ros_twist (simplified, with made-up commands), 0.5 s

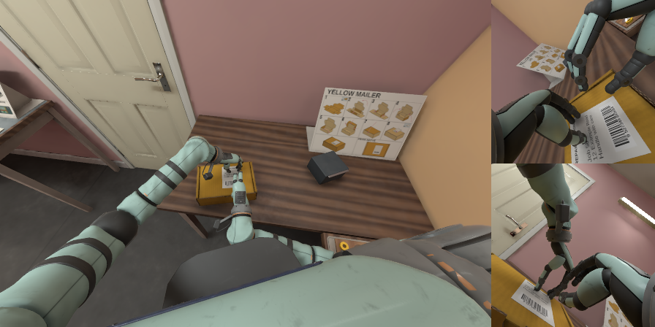R 384 -64 926, 81 -11 -58, 55 -20 81, 22, tips 13 22 104, 18 57 105, 3 57 105. L 454 -69 889, 1 -10 -100, -15 98 -10, 23, tips 8 -18 106, 18 -54 106, 3 -54 105. Base. Head -14 52. Camera 87 -18 1453, 56 -15 -81, -24 -97 1

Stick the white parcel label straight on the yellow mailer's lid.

right_twist: {linear: {x: -0.025, y: -0.161, z: 0.071}, angular: {x: 0.00, y: 0.00, z: 0.00}}
right_gripper: {position: 0.030}
right_thumb: {thumb_x: 0.000, thumb_y: -0.004, thumb_z: 0.000}
right_index: {index_x: 0.000, index_y: 0.004, index_z: 0.000}
right_middle: {middle_x: 0.000, middle_y: 0.004, middle_z: 0.000}
left_twist: {linear: {x: 0.023, y: 0.004, z: -0.009}, angular: {x: 0.18, y: 0.02, z: -0.26}}
left_gripper: {position: 0.030}
left_thumb: {thumb_x: 0.010, thumb_y: -0.021, thumb_z: 0.000}
left_index: {index_x: 0.000, index_y: -0.003, index_z: 0.000}
left_middle: {middle_x: 0.000, middle_y: -0.002, middle_z: 0.000}
cmd_vel: {linear: {x: 0.000, y: 0.000}, angular: {z: 0.000}}
head: {pan: 0.00, tilt: 0.00}
